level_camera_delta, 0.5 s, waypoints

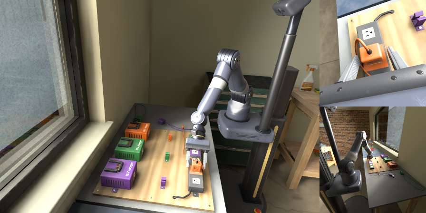R 194 628 742, -10 71 -70, -99 -1 13, 64. Base. Camera 693, 2 41 91, 100 -4 0

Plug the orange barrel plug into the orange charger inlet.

R503467527500499501469 B500500500
